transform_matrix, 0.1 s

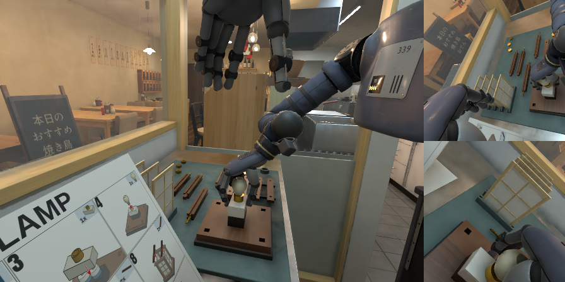R 434 6 97, 0 0 -100, 100 -5 0, 38, tips 16 19 125, 24 74 126, 6 71 126, -10 43 56, -22 42 50. L 451 230 387, 0 0 -100, -50 87 0, 96, tips 15 12 123, 21 -106 124, 4 -106 125, -13 -107 122, -28 -104 102. Base. Camera 482 520 380, 4 -97 -24, -100 -5 2
right matrix: 0.054 0.999 0.000 0.434 0.999 -0.054 -0.001 0.006 -0.001 0.000 -1.000 0.097; gripper: 0.038; thumb: 0.016 0.019 0.125; index: 0.024 0.074 0.126; middle: 0.006 0.071 0.126; ring: -0.010 0.043 0.056; little: -0.022 0.042 0.050
left matrix: -0.866 -0.500 0.000 0.451 -0.500 0.866 0.001 0.230 0.000 0.001 -1.000 0.387; gripper: 0.096; thumb: 0.015 0.012 0.123; index: 0.021 -0.106 0.124; middle: 0.004 -0.106 0.125; ring: -0.013 -0.107 0.122; little: -0.028 -0.104 0.102
base: 0.000 0.000 0.000

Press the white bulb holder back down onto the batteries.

right matrix: 0.054 0.999 -0.002 0.434 0.999 -0.054 -0.005 0.006 -0.005 -0.001 -1.000 0.098; gripper: 0.044; thumb: 0.016 0.016 0.125; index: 0.024 0.078 0.126; middle: 0.006 0.075 0.126; ring: -0.010 0.042 0.056; little: -0.021 0.042 0.051
